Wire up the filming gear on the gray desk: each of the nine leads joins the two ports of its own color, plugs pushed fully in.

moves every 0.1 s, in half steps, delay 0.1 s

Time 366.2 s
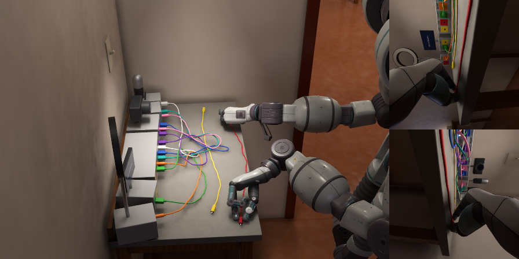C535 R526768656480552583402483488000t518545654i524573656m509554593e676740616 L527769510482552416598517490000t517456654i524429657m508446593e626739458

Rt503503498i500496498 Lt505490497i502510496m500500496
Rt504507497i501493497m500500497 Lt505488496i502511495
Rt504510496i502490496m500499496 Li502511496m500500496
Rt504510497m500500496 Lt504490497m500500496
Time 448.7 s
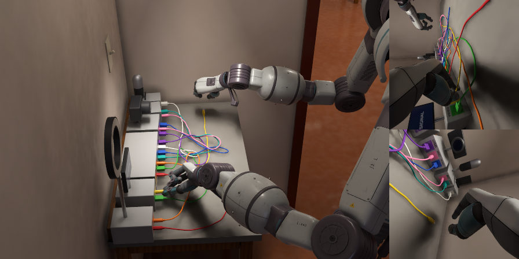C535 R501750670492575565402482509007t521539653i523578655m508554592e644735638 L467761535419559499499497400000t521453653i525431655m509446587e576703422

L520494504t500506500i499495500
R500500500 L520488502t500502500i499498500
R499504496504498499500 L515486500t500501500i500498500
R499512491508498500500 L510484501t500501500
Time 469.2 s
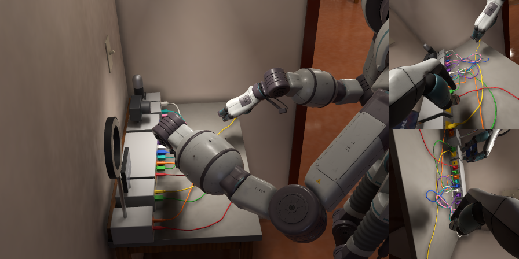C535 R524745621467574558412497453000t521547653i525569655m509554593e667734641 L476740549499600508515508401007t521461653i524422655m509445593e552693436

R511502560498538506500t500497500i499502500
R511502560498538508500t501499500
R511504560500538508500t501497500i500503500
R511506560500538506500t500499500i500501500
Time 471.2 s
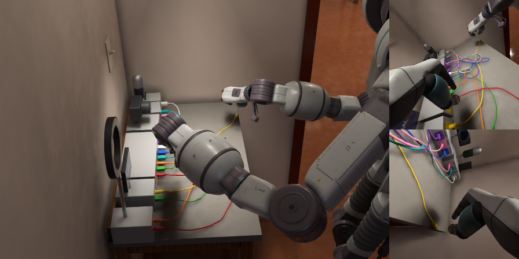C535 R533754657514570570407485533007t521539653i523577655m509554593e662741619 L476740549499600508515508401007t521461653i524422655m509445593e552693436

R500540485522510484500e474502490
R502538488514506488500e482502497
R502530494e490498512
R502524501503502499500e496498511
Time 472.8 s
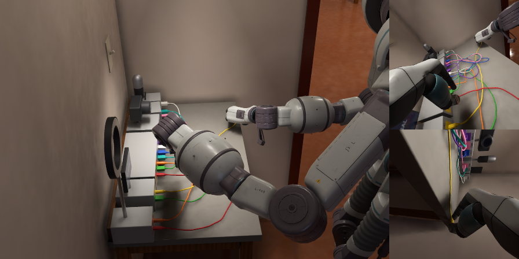C535 R537767653514556582404487525003t521542653i524575655m509554593e668739625 L476740549499600508515508401007t521461653i524422655m509445593e552693436

hold
hold
hold
hold
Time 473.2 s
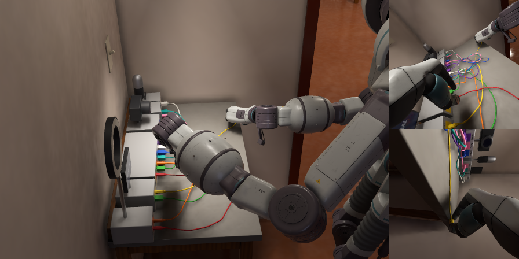C535 R537767653514556582404488525002t521542653i524574654m509554593e668739625 L476740549499600508515508401007t521461653i524422655m509445593e552693436

R497502501501500498500
R497504501
R500504500499500502500
R507504498501500509500
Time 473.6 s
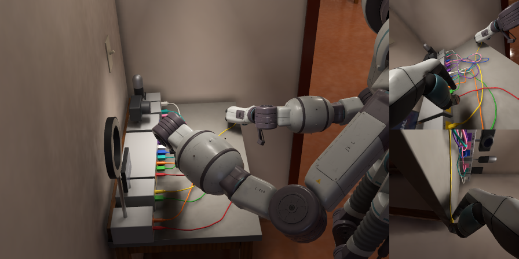C535 R537768653515555582404488525002t521542653i524574654m509554593e667739625 L476740549499600508515508401007t521461653i524422655m509445593e552693436

R507502498504500514500
R504502499507500519500
R500502500505500523500
R500504500505500523500
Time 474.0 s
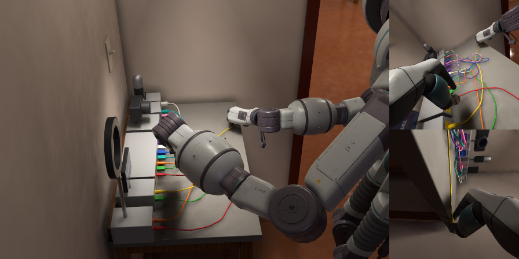C535 R538768653510555583405479525002t521542653i524574654m509554593e670739624 L476740549499600508515508401007t521461653i524422655m509445593e552693436

R500502500507500523500e515496507
R501504498507500523500
R500504500507498523500
R501504498506498521500t500501500i500501500
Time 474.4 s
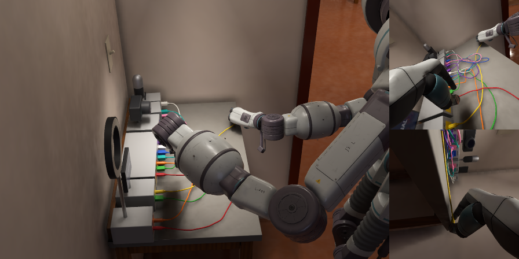C535 R537768653501552586411462524002t521542653i524574654m509554593e673738625 L476740549499600508515508401007t521461653i524422655m509445593e552693436

R500502500504500514500t500504499i500497499m500500499
Rt500501500i500500501m500500501
Rt500502499i500499500m499500500
Rt500505499i500497499m500500498
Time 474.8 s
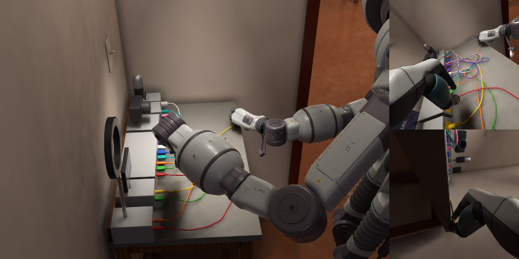C535 R537769653495549587415452522001t522543653i524574655m509554592e675738625 L476740549499600508515508401007t521461653i524422655m509445593e552693436

Rt501508498i501493498m500499496
Rt501508498i501493498m500500496
Rt501508498i501493498m500500496
Rm500500496
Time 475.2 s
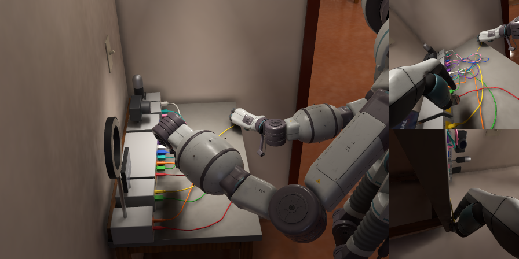C535 R537769653495549587415452522000t521545653i524573654m508554589e675738625 L476740549499600508515508401007t521461653i524422655m509445593e552693436

Rm500500496
Rt501508498i501493498m500500496
Rt501509497i501492497m500500496
R502494501t501510497i501491497m500500496
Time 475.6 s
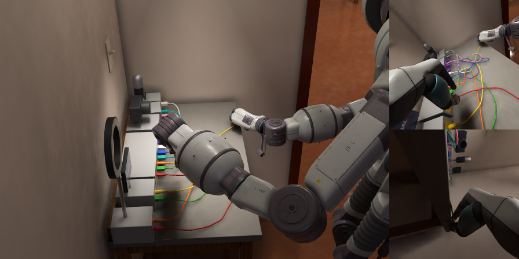C535 R537769653495549587415452522000t521545653i524573654m508554584e675738625 L476740549499600508515508401007t521461653i524422655m509445593e552693436

R502488501t501511497m500500497
R501480498499500496500m500501497
R501478498498500493500
R499482497496498492500t502510497m500501499
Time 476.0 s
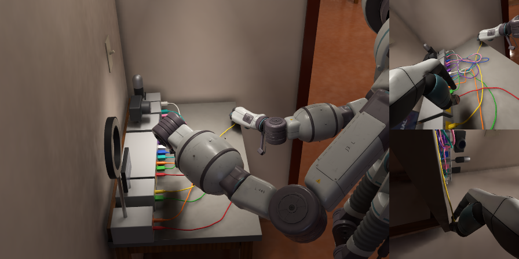C535 R537766653496549587415453522000t521545653i524572654m509555580e675738625 L476740549499600508515508401007t521461653i524422655m509445593e552693436

R499486496495496494500
R500484494496494492500
R499480491495490490500
R497474484492484487500
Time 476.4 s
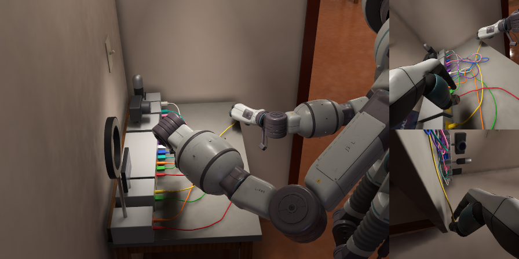C535 R537763652496552586412458521000t521545653i524572654m509555579e676738626 L476740549499600508515508401007t521461653i524422655m509445593e552693436

R498470479488478484500
R499470470489474482500
R498472468489472482500e508480553
R496474465491470482500e502478559
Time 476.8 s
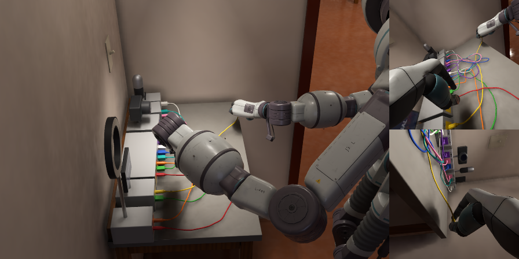C535 R536757647490558581405470510000t521545653i524572654m509555579e678735632 L476740549499600508515508401007t521461653i524422655m509445593e552693436

R495474463491468481500
R494478458491468481500
R493476456493468483500
R493478450495466484500
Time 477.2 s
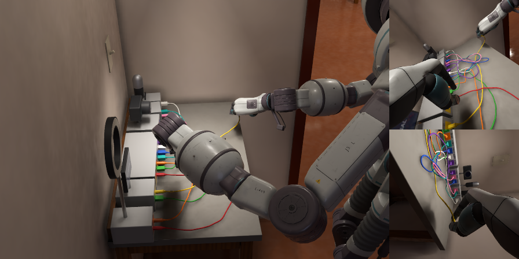C535 R535752639480565574402483488000t521545653i524572654m509555579e678731644 L476740549499600508515508401007t521461653i524422655m509445593e552693436

R490478445497466484500
R489480442497466484500
R489482442496466486500
R488482439498466487500
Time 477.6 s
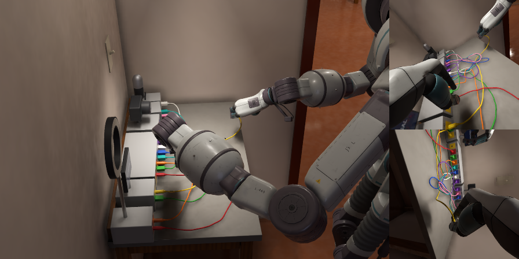C535 R533748627470569566407494464000t521545653i524572654m509555579e672727654 L476740549499600508515508401007t521461653i524422655m509445593e552693436

R485484441500466487500e449478543
R481486440499466489500
R477490438500466492500
R474494437502466494500
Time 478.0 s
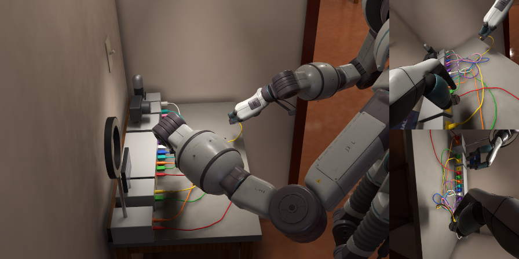C535 R530744613461572558419502442000t521545653i524573654m509555579e663723662 L476740549499600508515508401007t521461653i524422655m509445593e552693436

R470496436503466497500
R466498435503466499500
R466500435502466501500
R465500437502466501500
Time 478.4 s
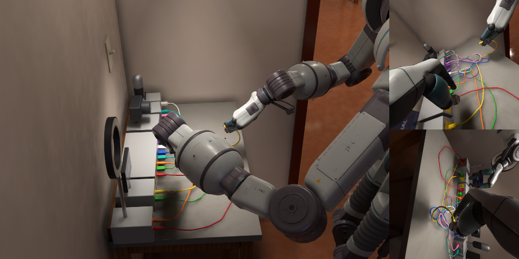C535 R524743599449571549436506424000t521545653i524573654m509555579e651721665 L476740549499600508515508401007t521461653i524422655m509445593e552693436

R465500437502468501500
R462502440502468501500
R462504442501470503500
R460506446501472504500
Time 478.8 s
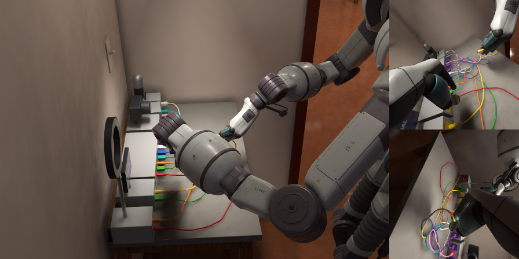C535 R515743583437569536458509410000t521545653i524572654m509555579e636719666 L476740549499600508515508401007t521461653i524422655m509445593e552693436

R457510449501474504500
R456512453500476506500
R455514456500478506500t502511497
R454516458500478506500
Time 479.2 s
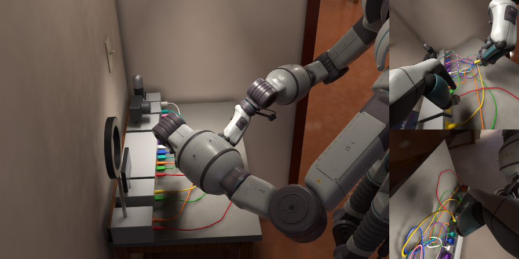C535 R507745573430567525473508404000t521545653i524572654m509555579e628718665 L476740549499600508515508401007t521461653i524422655m509445593e552693436

R453514456500478506500
R455514456498478506500
R455514456498478506500
R454516458498478506500
